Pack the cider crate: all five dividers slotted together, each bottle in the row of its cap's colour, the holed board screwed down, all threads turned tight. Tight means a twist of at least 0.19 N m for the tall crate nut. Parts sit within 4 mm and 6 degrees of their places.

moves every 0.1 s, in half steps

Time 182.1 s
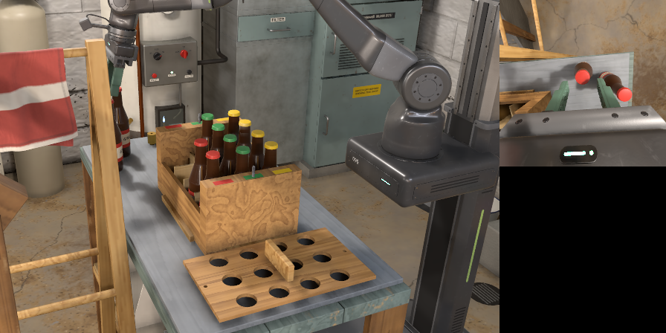C526 R420624611478597490457500590048e522543603

R497534496
R493546493
R491544493
R495538495
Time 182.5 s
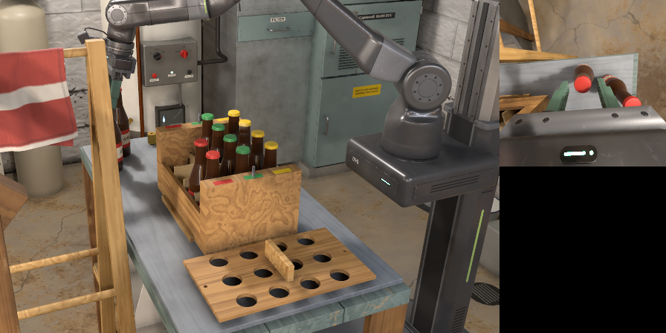C526 R419633610479597490457500590048e519548602

R496526498
R500514498
hold
hold
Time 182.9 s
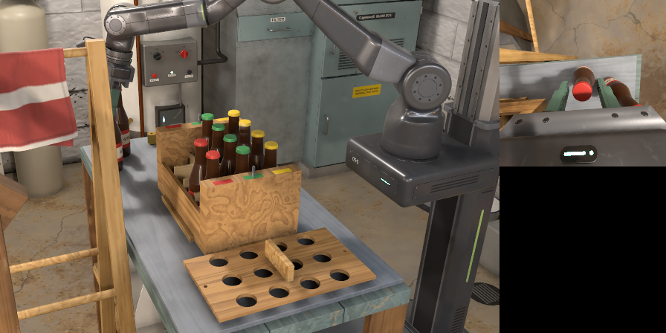C526 R418637610478597490457500590048e518550602

R502496498500500500460
R502496498500500500460
R502498498500500500460
hold
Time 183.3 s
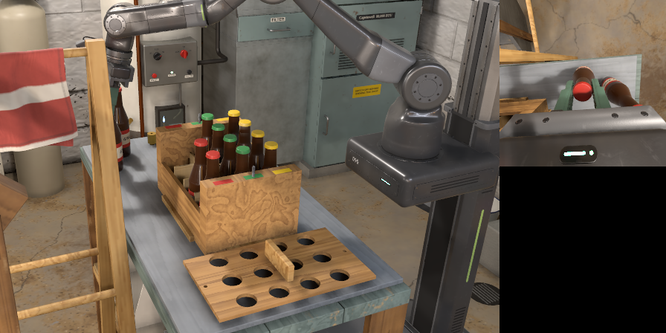C526 R418637610478597490457500590029e518550602

R504498501500500500471
hold
R504494499
R504480499
R507458495
